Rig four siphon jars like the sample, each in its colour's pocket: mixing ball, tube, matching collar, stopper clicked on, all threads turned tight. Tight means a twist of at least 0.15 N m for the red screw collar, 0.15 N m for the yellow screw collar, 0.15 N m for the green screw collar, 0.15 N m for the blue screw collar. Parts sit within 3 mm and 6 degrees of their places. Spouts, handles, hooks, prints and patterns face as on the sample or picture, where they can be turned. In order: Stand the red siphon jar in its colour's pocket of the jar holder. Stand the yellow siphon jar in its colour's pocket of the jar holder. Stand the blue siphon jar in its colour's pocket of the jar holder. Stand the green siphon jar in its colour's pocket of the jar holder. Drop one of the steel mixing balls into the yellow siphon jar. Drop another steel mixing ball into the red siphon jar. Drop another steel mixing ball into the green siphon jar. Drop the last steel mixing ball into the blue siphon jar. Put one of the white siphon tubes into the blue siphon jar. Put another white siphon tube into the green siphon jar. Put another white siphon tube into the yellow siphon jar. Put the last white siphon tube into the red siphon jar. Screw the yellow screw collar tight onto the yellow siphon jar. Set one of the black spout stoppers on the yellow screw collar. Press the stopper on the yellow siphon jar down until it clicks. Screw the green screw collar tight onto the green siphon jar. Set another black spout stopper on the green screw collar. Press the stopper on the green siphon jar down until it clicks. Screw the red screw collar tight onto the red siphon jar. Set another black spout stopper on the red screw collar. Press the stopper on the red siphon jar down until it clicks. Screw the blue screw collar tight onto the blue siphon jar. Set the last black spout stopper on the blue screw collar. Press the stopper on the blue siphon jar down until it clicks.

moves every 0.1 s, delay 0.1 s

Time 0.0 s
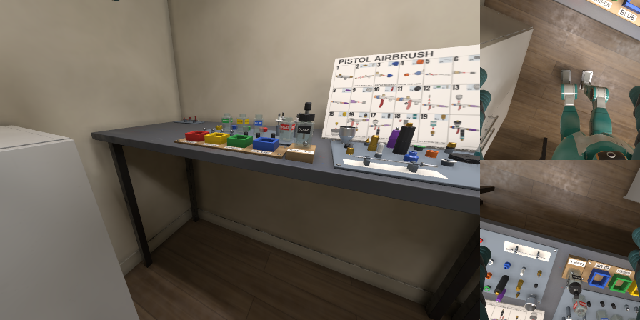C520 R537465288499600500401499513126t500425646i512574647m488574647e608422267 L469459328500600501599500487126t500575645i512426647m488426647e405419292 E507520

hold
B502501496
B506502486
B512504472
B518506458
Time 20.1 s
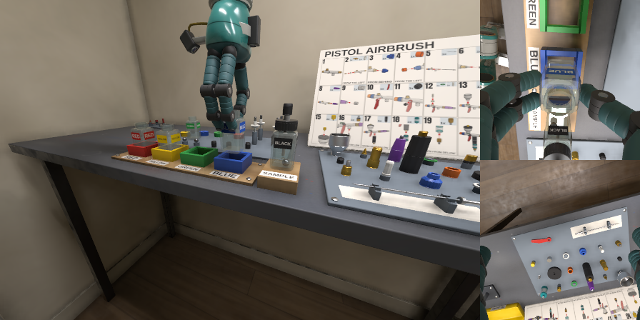C520 R564467265499600501418499557126t500425646i512574647m488574647e617424214 L501510322500600500539500592031t500524645i512476647m488476647e427440333 E534520

L500505501500499500500
L500511501
L500515500
L500515500
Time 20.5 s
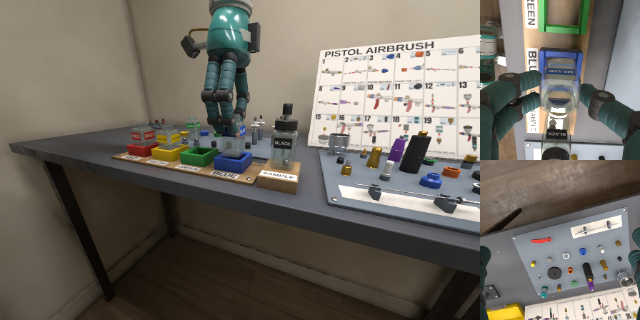C520 R564467265499600501418499557126t500425646i512574647m488574647e617424214 L501513322500600500538500592031t500524645i512476647m488476647e428441334 E534520

L500512500
L500507500
L500502500
hold
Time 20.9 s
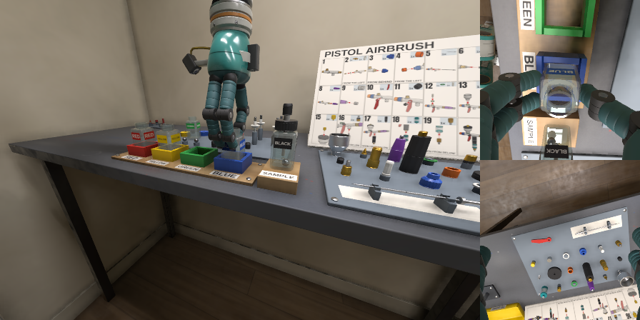C520 R564467265499600501418499557126t500425646i512574647m488574647e617424214 L501518322500600500538500592031t500524645i512476647m488476646e429443335 E534520

hold
Lt500492498i500507498m500506498
L500499500t500497499i500502499m500502499
Lt500501500i500499500m500499500
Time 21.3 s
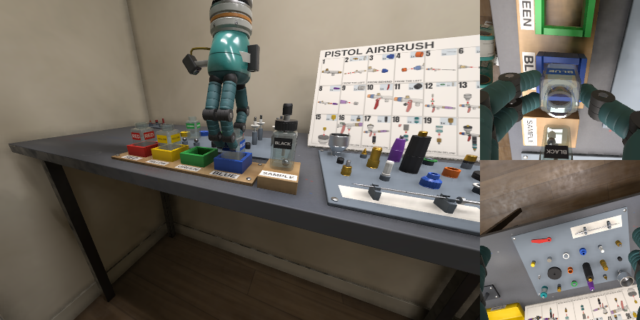C520 R564467265499600501418499557126t500425646i512574647m488574647e617424214 L501518322500600500538500592032t500525645i512476647m488476646e429443335 E534520

Lt500502500i500498500m500498500
Lt500503500i500497500m500497500
L500498500t500504500i500496500m500496500
L500491500t500511500i500489500m500489500
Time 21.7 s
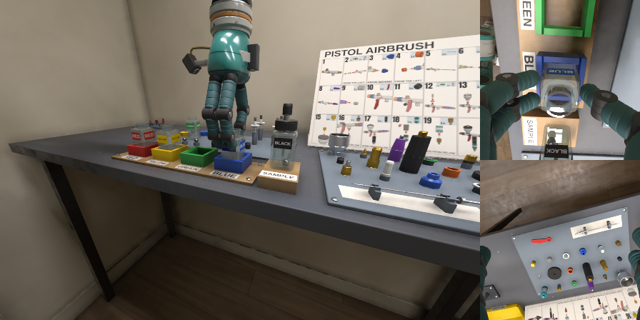C520 R564467265499600501418499557126t500425646i512574647m488574647e617424214 L501518322500600500538500592037t500527645i512473647m488473646e429443335 E534520

L499484502
L495480508m500493500
L490480517500498500500
L482485530500497500500i500499500
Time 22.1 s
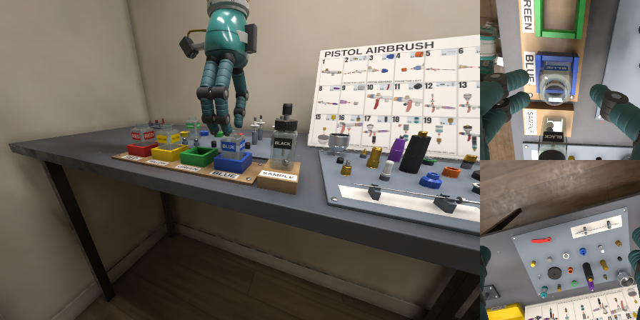C520 R564467265499600501418499557126t500425646i512574647m488574647e617424214 L499510325500600500538500593057t500537645i512463647m488464646e426441333 E534520

L476492542500496500500
L473496547500495500500
L472497548500494500500
L473498547500494501500
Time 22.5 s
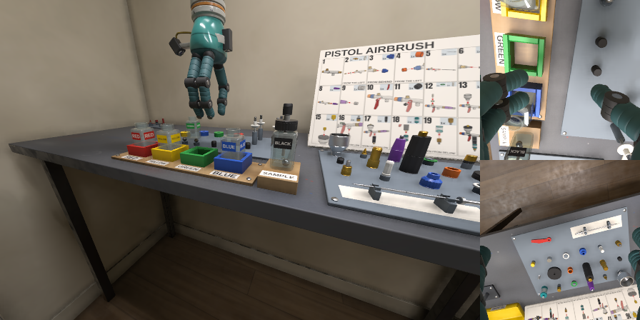C520 R564467265499600501418499557126t500425646i512574647m488574647e617425214 L489507343501600499531500595057t500538645i512463647m488463646e416443329 E534520

L473498547501494501500e492500495
L473498547501494500500
L473498547501494500500
L473500546500495500500
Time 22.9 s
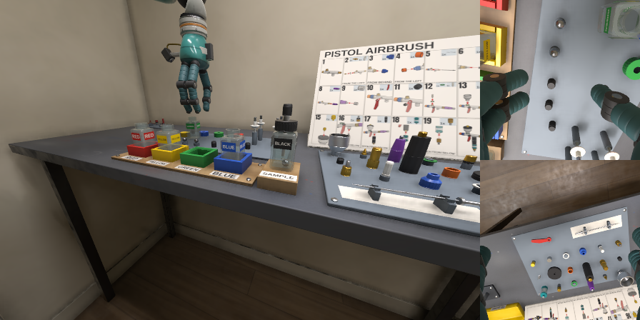C520 R564468265499600501418499557126t500425646i512574647m488574647e617425214 L477506364500600499522500597057t500538645i512463647m488463646e412444327 E534520

L476501543500496500500
L483506531501497500500
L490510519
L495507509
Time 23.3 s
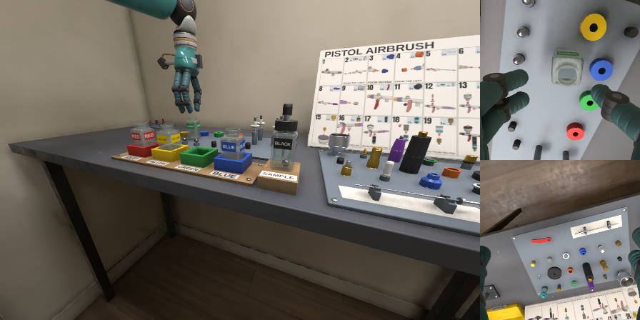C520 R564468265499600501418499557126t500425646i512574647m488574647e617425214 L468508381501600499517501599057t500538645i512463647m488463646e414446328 E534520

hold
hold
hold
hold
L501512499t500496500i500504500m500504500
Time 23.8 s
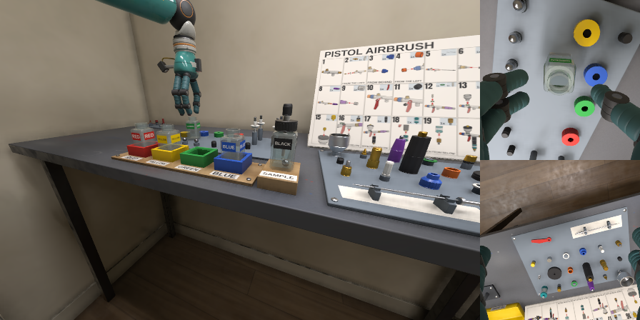C520 R564468265499600501418499557126t500425646i512574647m488574647e617425214 L467509382500600500517500599057t500538645i512463647m488463646e414447329 E534520

L501524499500501500500t500495500i500505500m500505500
L501523499t500495500i500505500m500505500
L500515500t500495500i500505500m500505500
L500507500t500495500i500505500m500505500
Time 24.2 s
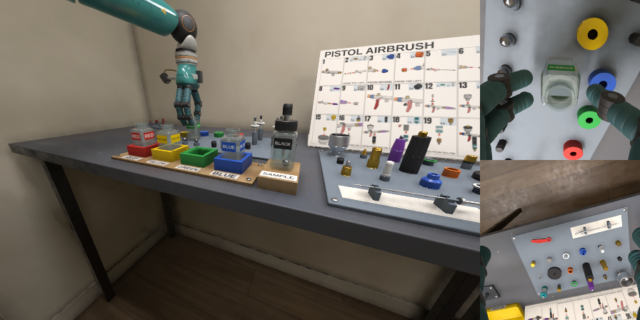C520 R564468265499600501418499557126t500425646i512574647m488574647e617425214 L467517382500600500518500598047t500532645i512468647m488468647e414448329 E534520

Lt500495500i500505500m500505500
Lt500495500i500505500m500505500
Lt500495500i500505500m500505500
Lt500495500i500505500m500505500
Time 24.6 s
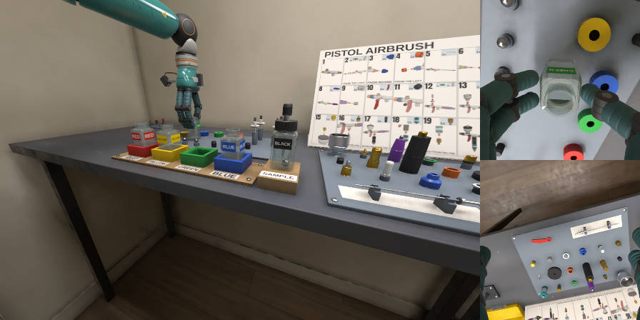C520 R564468265499600501418499557126t500425646i512574647m488574647e617425214 L467518382500600500518500598036t500527645i512473647m488474647e414448330 E534520

Lt500498500i500505500m500505500
Lt500497499i500502499m500502499
L500498500t500493498i500505499m500504499
L501490497500501500500t500488497i500507498m500507498
L503481491500502500500t500488497i500508498m500508498
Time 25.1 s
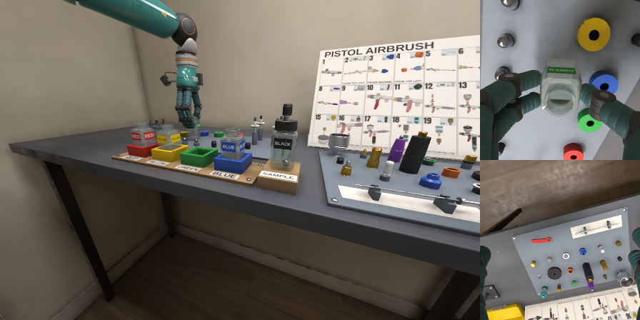C520 R564468265499600501418499557126t500425646i512574647m488574647e617425214 L467517381500600500518500598032t500525646i512476647m488476647e414448329 E534520

L508479475500503500500t500488496i500509497m500509497
L513482458500505501500i500510497
L516489449500506501500
L517494446499507500500m500509498
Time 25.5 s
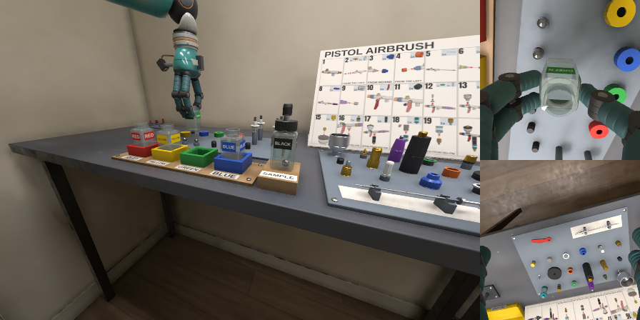C520 R564468265499600501418499557126t500425646i512574647m488574647e617425214 L472509368500600501524499597031t500524645i512476647m488476646e410446326 E534520

L518497446499507500500
L518497446499507500500
L517498446499506500500
L516501449499505500500e505494501
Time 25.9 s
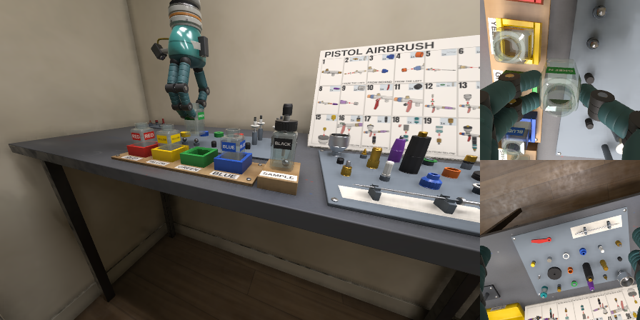C520 R564468265499600501418499557126t500425646i512574647m488574647e617425214 L479507344500600500534500594031t500524645i512476647m488476646e407446324 E534520

L512505462499504500500
L508508477
L504507489499501499500
hold
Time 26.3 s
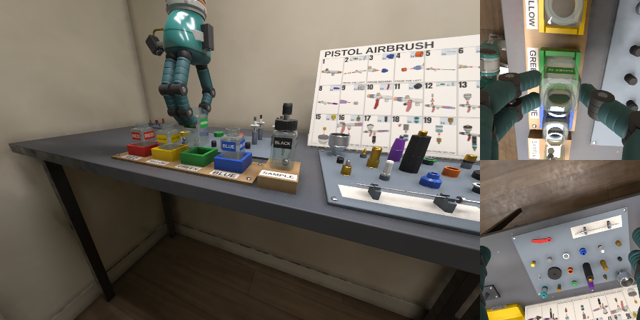C520 R564467265499600501418499557126t500425646i512574647m488574647e617424215 L484510329500600500539500592031t500524645i512476647m488476646e409444325 E534520

hold
hold
L500503501
L500506501
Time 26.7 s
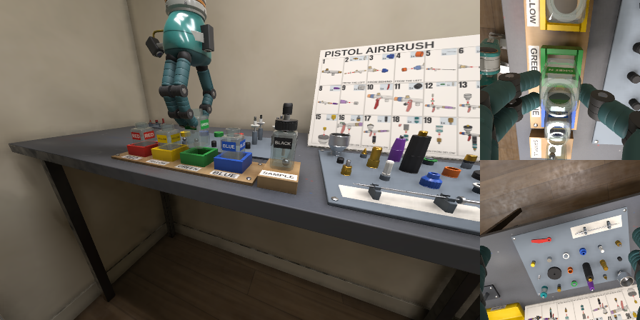C520 R564467265499600501418499557126t500425646i512574647m488574647e617424215 L484510329501600500539500592031t500524645i512476647m488476646e409444325 E534520

L501510500
L501514500500499500500
L500515500
L500512500
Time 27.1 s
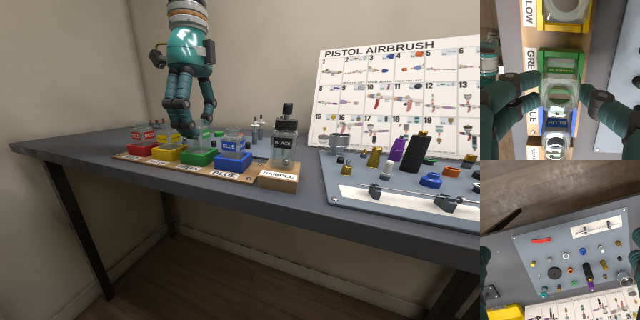C520 R564467265499600501418499557126t500425646i512574647m488574647e617424214 L484515329500600500538500592031t500524645i512476647m488476646e410445325 E534520

L500506500
L500502500
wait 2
Lt500492497i500507498m500507498
L500499500t500497499i500502499m500502499
Lt500501500i500499500m500499500
Lt500502500i500498500m500498500
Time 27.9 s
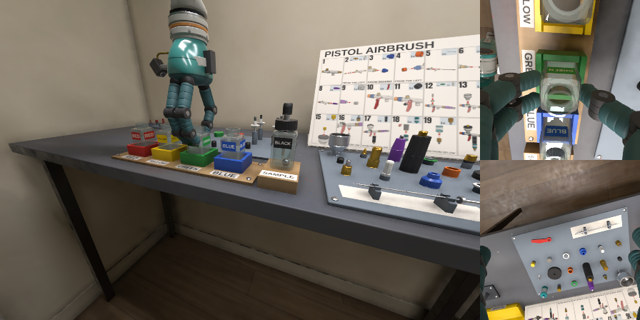C520 R564467265499600501418499557126t500425646i512574647m488574647e617424214 L484518329500600500538500592032t500525645i512476647m488476646e410445326 E534520

Lt500503500i500497500m500497500
L500498500t500504500i500496500m500496500
L500490500t500505500i500495500m500496500
L499481501m500497500
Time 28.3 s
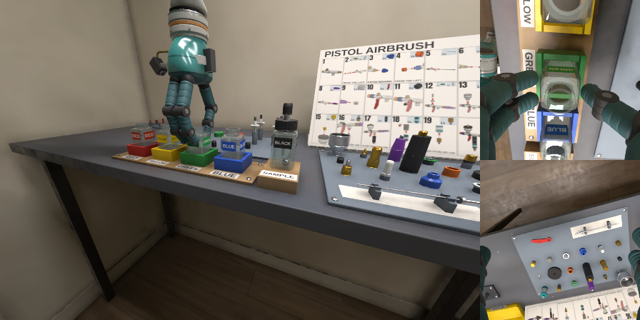C520 R564467265499600501418499557126t500425646i512574647m488574647e617424215 L484516329501600500538500592042t500530645i512471647m488471647e410445326 E534520

L497474508i500498500
L495474519
L492491534
L488510547
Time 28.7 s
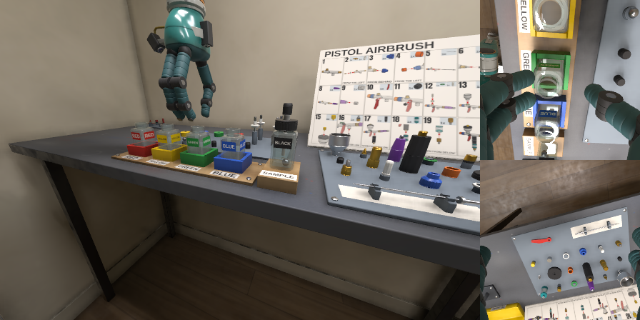C520 R564467265499600501418499557126t500425646i512574647m488574647e617424215 L483506335501600500538500592045t500532645i512469647m488470647e408444324 E534520

L486522552
L487525548
L491524534
L495522520e505501504
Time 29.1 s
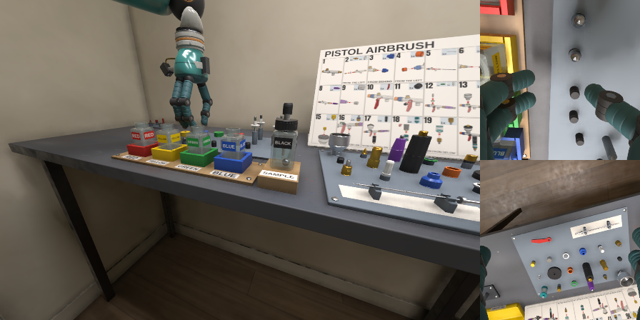C520 R564467265499600501418499557126t500425646i512574647m488574647e617424214 L477516356500600499538501593045t500532645i512469647m488469647e409446325 E534520

L498513509
hold
L500500500
hold
L500501500t500496500i500504500m500504500
